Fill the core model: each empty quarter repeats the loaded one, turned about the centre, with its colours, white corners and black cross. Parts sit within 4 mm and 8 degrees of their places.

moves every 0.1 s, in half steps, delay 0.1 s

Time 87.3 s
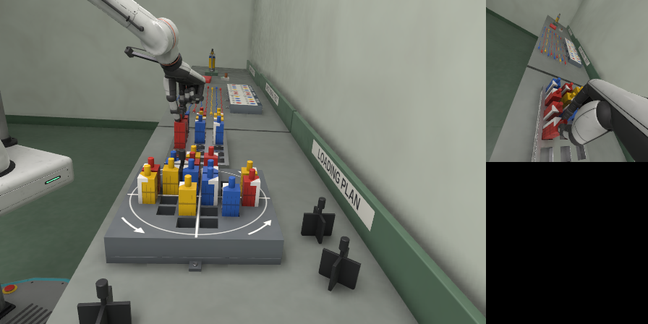C522 R452574530502600507535493594000t521549676i523578678m509562597r486558586l470557577e363464450

R507418483m500500496r499501496l500501497
R517412467
R527418445m500501496r499501497l500501498
R534432429r500502498
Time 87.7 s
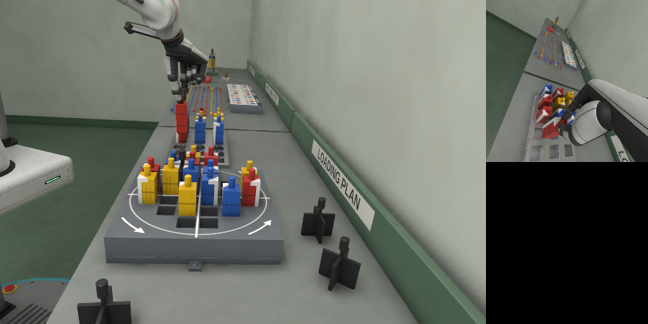C522 R454557526503600507535492593000t521549676i523578678m509563592r486559581l469559574e358463446

R538446416
R542456412
R545464409
R545472407
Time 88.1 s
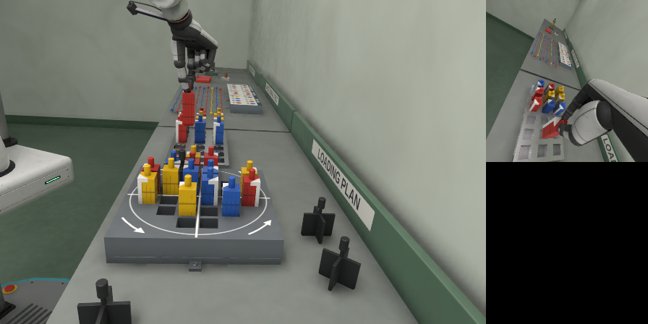C522 R464544507503600507535492593001t521549676i523578678m509564589r486560580l469559573e357462443

R544480405
R546486405
R548490404
R546494405
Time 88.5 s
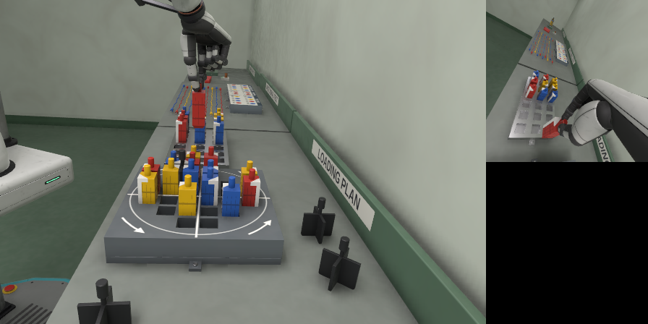C522 R474540486502600507535492593001t521549676i523578678m509564589r486560580l469559573e362463441

R546498403
R546500401
R546500403
R544498405
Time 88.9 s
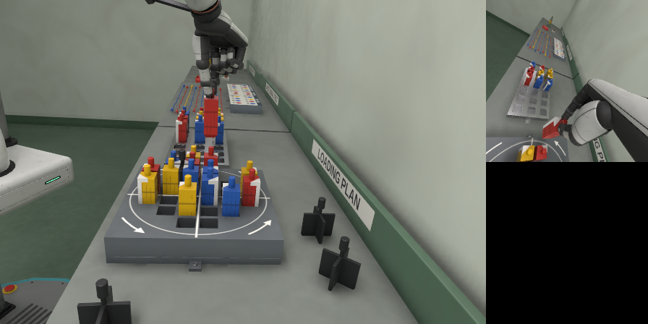C522 R484539465502600507535493593001t521549676i523578678m509564589r486560580l469559573e372466437

R544500405
R543504407
R537512419
R531516432500500500500
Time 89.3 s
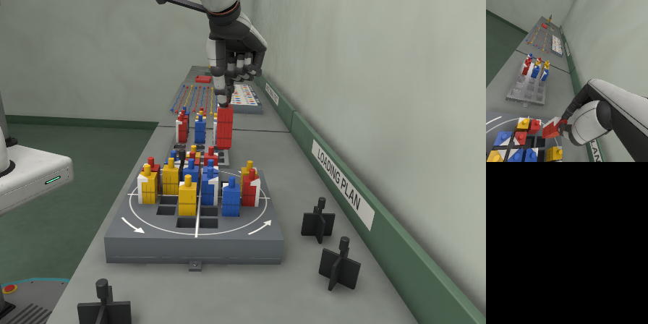C522 R494540445502600507535493593001t521549676i523578678m509564589r486560580l469559573e384471430

R519520456
R510520476
R503512491
hold
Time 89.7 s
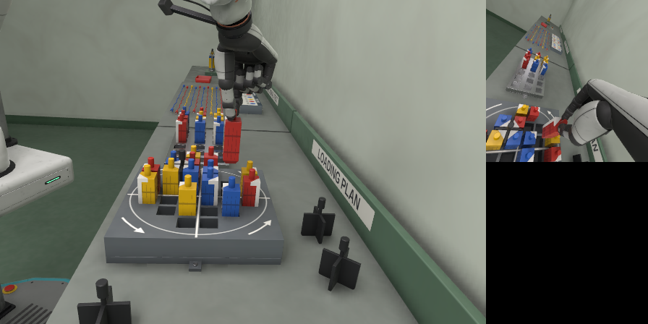C522 R498544437501600508535492593001t521549676i523578678m509564589r486560580l469559573e391476426

hold
hold
hold
hold
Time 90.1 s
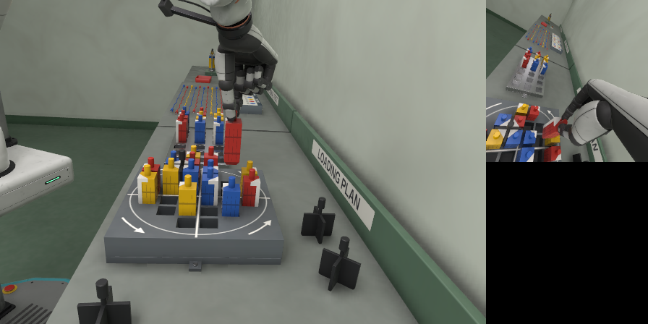C522 R498545436502600507535493594001t521549676i523578678m509564589r486560580l469559573e391476426

hold
R496498501t503517495i503485495r499501499
hold
hold
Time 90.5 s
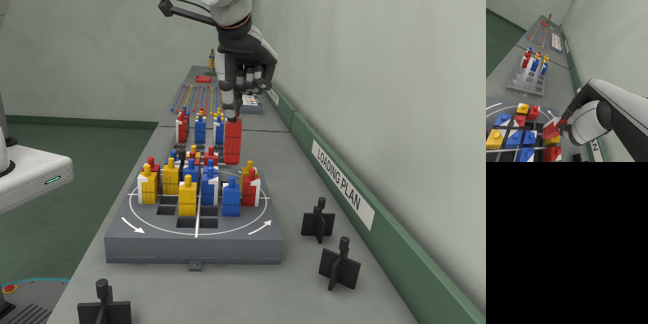C522 R498545437502600507535493594001t522549676i523579678m509564589r486561579l469559573e391476426

hold
R496506499494502499500
R495516497490506500500
R496528499
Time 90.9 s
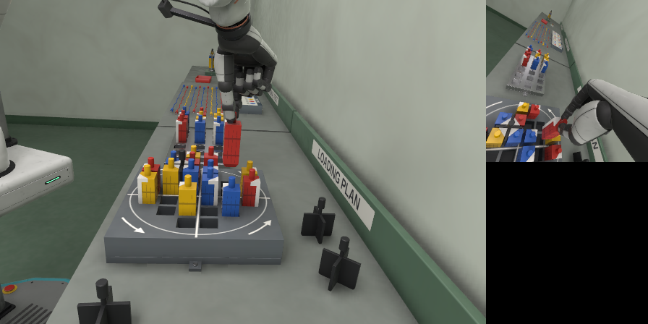C522 R498546436502600505535495593000t522550676i524579679m509564589r485561579l469559573e390476426

R498540498
R498556498
R496562499
R496552501
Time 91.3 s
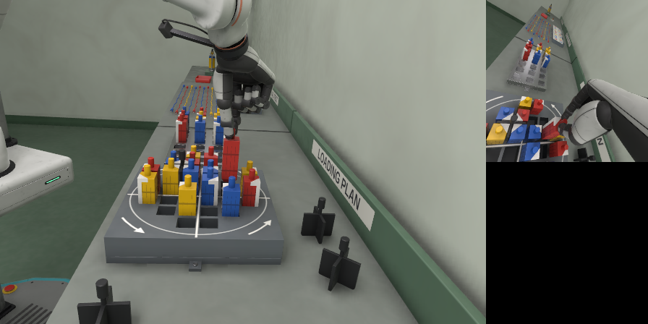C522 R498557436501600503537497593000t522550676i524579679m509564589r485561579l469559573e390476427

R498538498
R498530498
R498528498
R498530500
